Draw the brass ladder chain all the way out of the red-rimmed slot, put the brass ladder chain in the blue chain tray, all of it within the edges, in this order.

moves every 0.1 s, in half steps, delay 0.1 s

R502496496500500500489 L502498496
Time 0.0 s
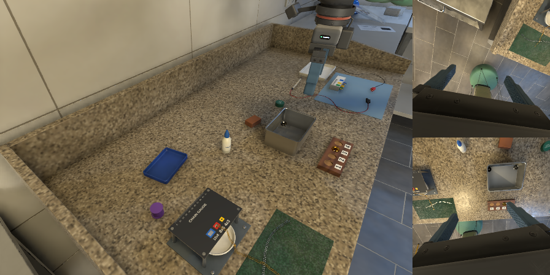C539 R561560376500600500548500588110e687523387 L520560223500600500548500587110e509521098

R496498490
R485500479500502500479
R467502458
R450504438500504500489
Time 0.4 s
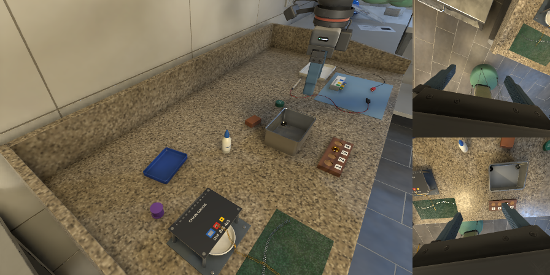C539 R559561374500600500549500587089e685522387 L520560223500600500548500588110e509521098

R437508422500506500500e416488489
R428512412500506500489e405484484
R425514410502504501500
R427518414502504501489
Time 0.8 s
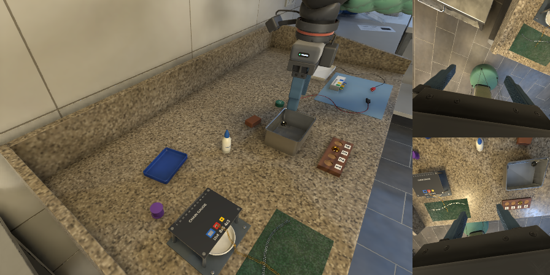C539 R546563358500600500552500585067e671520385 L520561223500600500548500588110e509521098

R428522412499504502500
R430526413499504502490e401500472
R429532415500504500500
R430538417500506500489
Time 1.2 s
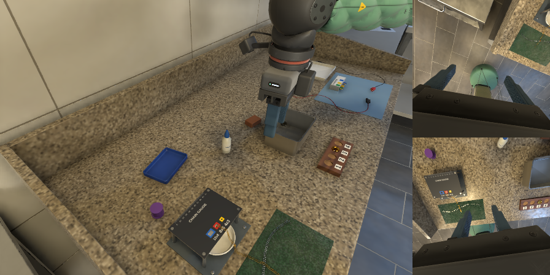C539 R530569340500600500554500584046e653519381 L520561223500600500548500588110e509521098

R434546419
R438552425499504502489
R443564429499504502500e415526465
R447574435499506502500 L504496502
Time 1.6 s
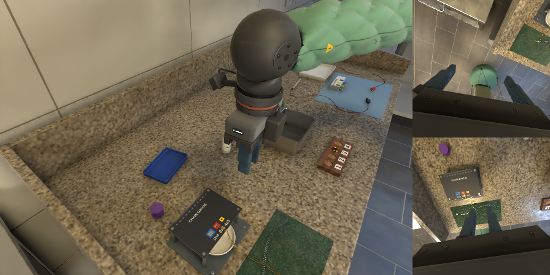C539 R516580324501600500557500582024e635521374 L520561222500600500548500588110e509521098

R456578445499506502500
R467578458
R479564476502504501500
R491546485
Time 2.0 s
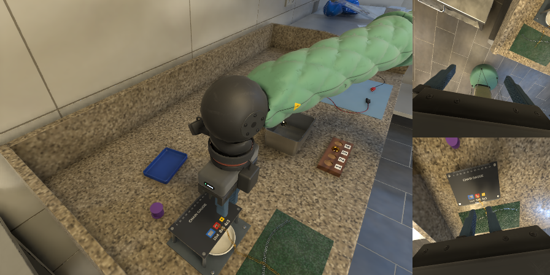C539 R507596314500600500560500580024e622528369 L520561222500600500548500588110e509521098

R499524493499502502500
R501506498
hold
hold
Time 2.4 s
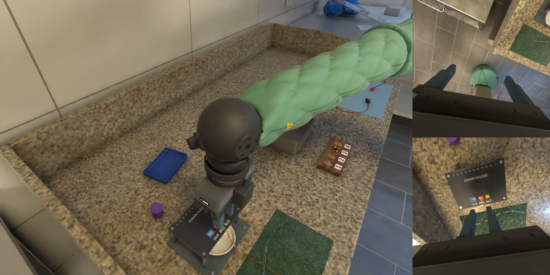C539 R506601312500600500561500579024e620531368 L520560223500600500548500588110e509521098

hold
L502498501
hold
R506494502
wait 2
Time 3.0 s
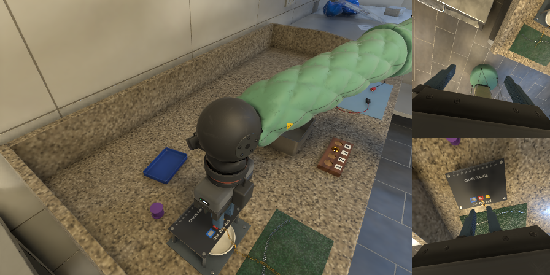C539 R506601312500600500561500579024e620531368 L520561222500600500548500588110e509521098

hold
R504510502
R505524504
R506542507e489522495
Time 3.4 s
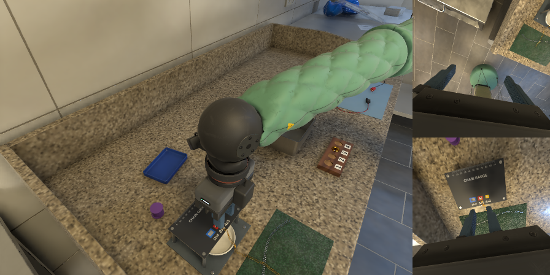C539 R507602312500600500561500579024e620531368 L520561222500600500548500588110e509521098

R504548506
R505542504
R504526502
R504510502
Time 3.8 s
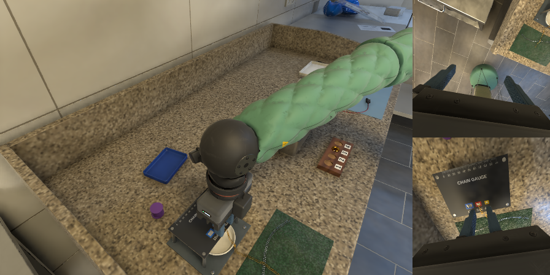C539 R507611313500600500561500579024e620535368 L520561223500600500548500588110e509521098

hold
hold
R502498501500500500476
hold
hold
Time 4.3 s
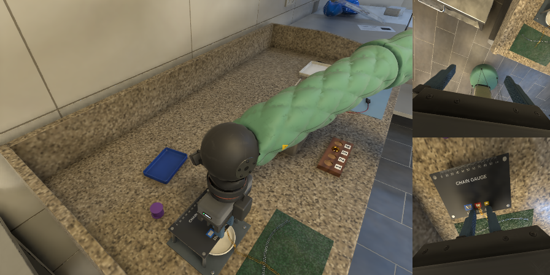C539 R507612314500600500561500579024e620536368 L520561222500600500548500588110e509521098

hold
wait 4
R502486501
R503472499
R503454499
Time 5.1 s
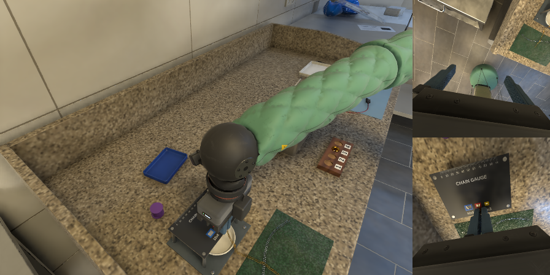C539 R507612314500600500561500579004e620535368 L520561222500600500548500588110e509521098

R504440502
R504430502
R504424500
R505414498e493464491
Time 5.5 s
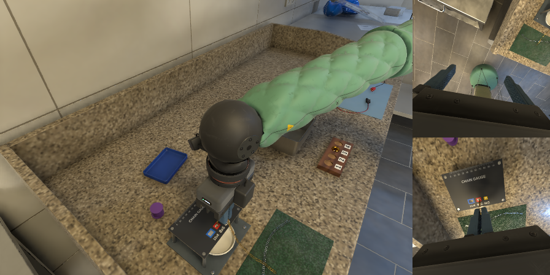C539 R507601314500600500561500579004e621531368 L520561222500600500548500588110e509521098

R505400498
R509396495
R509400495
R508406497
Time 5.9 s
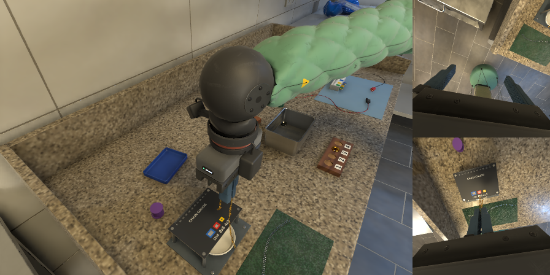C539 R508582313500600500561500579004e622522368 L520561222500600500548500588110e509521098

R508424497
R507446499e491480490
R504466500
R504482500
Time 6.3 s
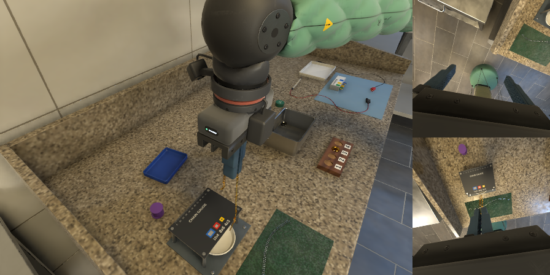C539 R509567312500600500561500579004e623515367 L520561222500600500548500588110e509521098

R503492499
hold
hold
hold
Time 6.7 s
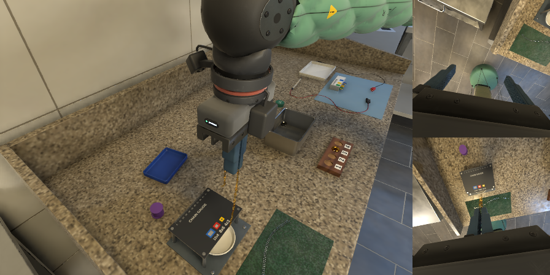C539 R509564312500600500561500579004e623513366 L520561222500600500548500588110e509521098

hold
hold
hold
hold
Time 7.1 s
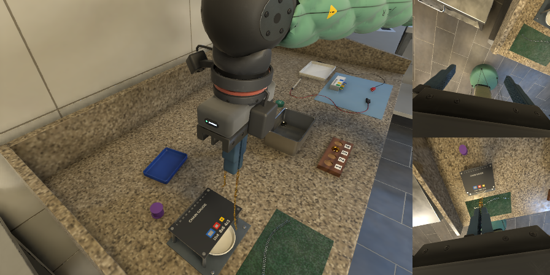C539 R509564312500600500561500579004e623514366 L520561222500600500548500588110e509521098

R500498506
R495498513
R486496524
R477496534
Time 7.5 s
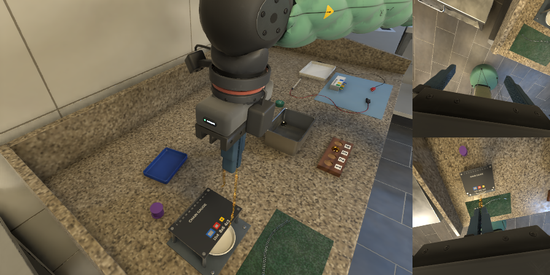C539 R508565313500600500561500579004e623514366 L520561222500600500548500588110e509521098

R468498547
R459498557
R449496570
R444496578e457510474
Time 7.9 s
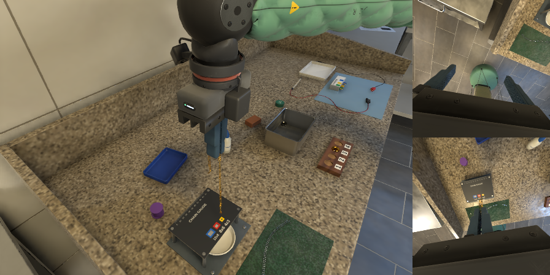C539 R501564322500600500561500579004e620515365 L520561222500600500548500588110e509521098

R439498585e450510469
R435498588
R438498587
R438498587
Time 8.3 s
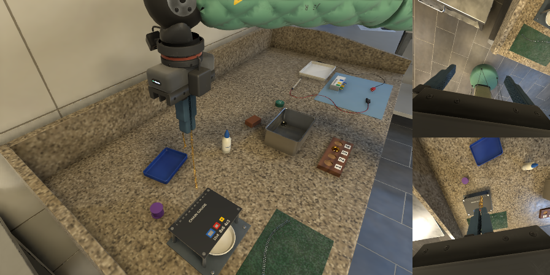C539 R488564339501600499561500579004e613516360 L520560222500600500548500588110e509521098

R437500589
R440508583
R445524577
R452540569
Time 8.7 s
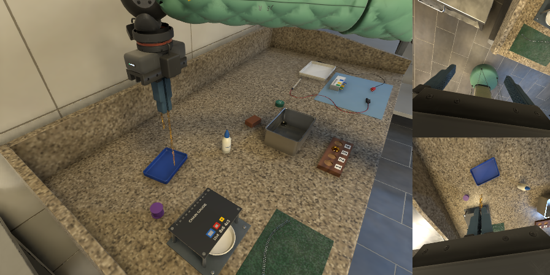C539 R474565357501600499561500579004e602520352 L520561222500600500548500588110e509521098

R464562556
R473578545
R484586533
R496586524
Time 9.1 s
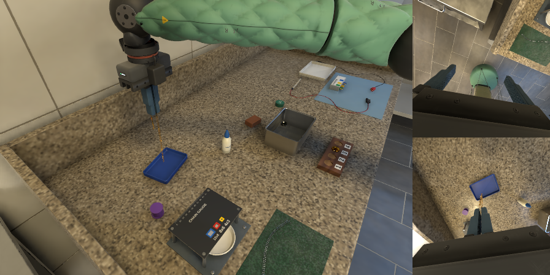C539 R465577369500600499561500579004e590528342 L520561222500600500548500588110e509521098

R507588520
R515586517
R516586513 L504496502
R516586513
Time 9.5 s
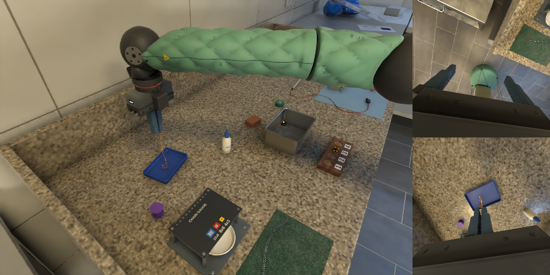C539 R465596374500600500561500579004e589537342 L520561222500600500548500588110e509521098

R514584512
R516582513
R515570511
R515560511
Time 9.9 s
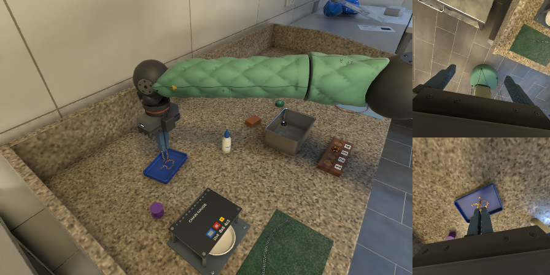C539 R467614376500600500561500579004e590546344 L520561223500600500548500588110e509521098

R510536506
R507522503
R506508500
hold
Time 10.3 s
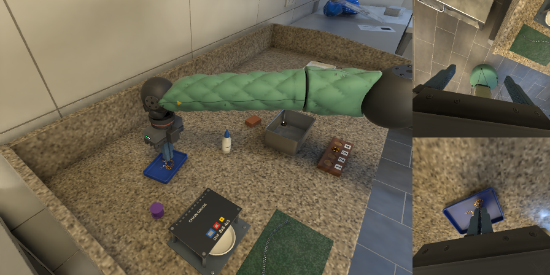C539 R468624378500600500561500579004e591552344 L520561223500600500548500588110e509521098

hold
hold
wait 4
R505496498500500500516
hold
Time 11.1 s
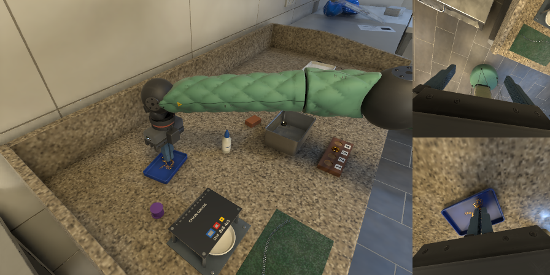C539 R468624378500600500561500579004e591552344 L520561223500600500548500588110e509521098

hold
R506496500
hold
R504486500
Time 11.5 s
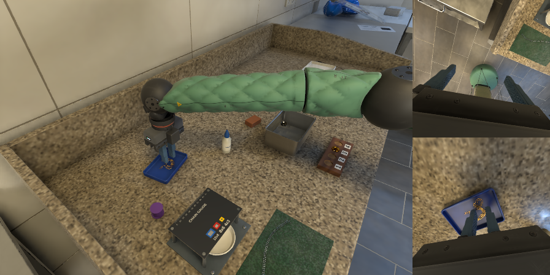C539 R468624378500600500561500579020e591552344 L520561223500600500548500588110e509521098

R504472500500500500540
R508444497500500500540
R511418494500502500540
R517402490500500500529
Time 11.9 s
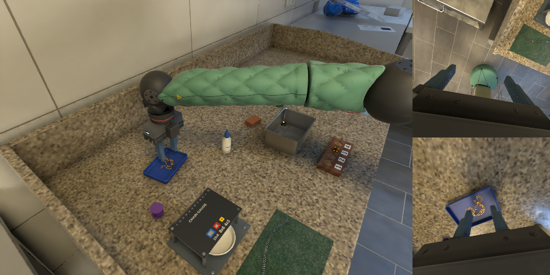C539 R469617378500600500561500579052e591549345 L520561223500600500548500588110e509521098

R524408484500500500500e503460503
R526426485e505468504
R519446486e496480494
R512472492
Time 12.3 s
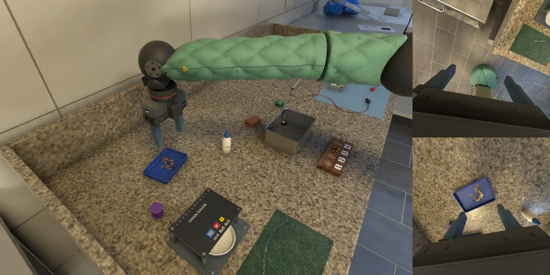C539 R472600375500600500561500579070e598538351 L520560222500600500548500588110e509521098

hold
R504496500
hold
L504496500
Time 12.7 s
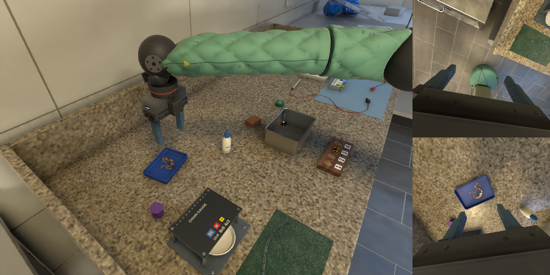C539 R473598374501600500561500579070e599536352 L520561223500600500548500588110e509521098

hold
hold
R505496498
hold
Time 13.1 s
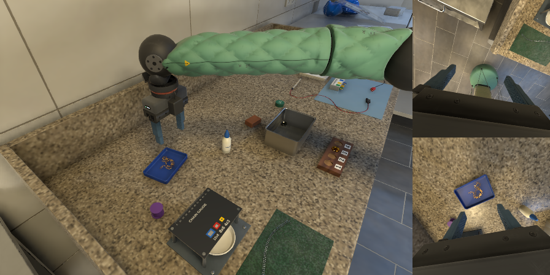C539 R473598374500600500561500579070e599536352 L520560222500600500548500588110e509521098

hold
hold
hold
hold
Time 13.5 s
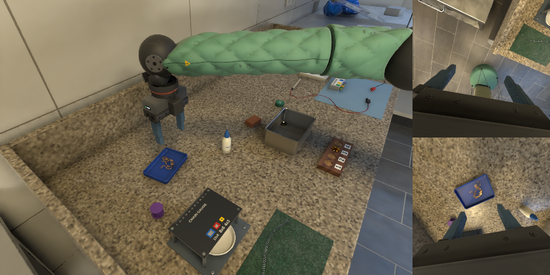C539 R473598374501600500561500579070e599536352 L520561222500600500548500588110e509521098

hold
hold
hold
hold
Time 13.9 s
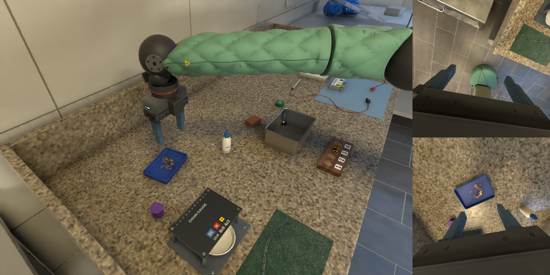C539 R473598374501600500561500579070e599536352 L520561222500600500548500588110e509521098

done
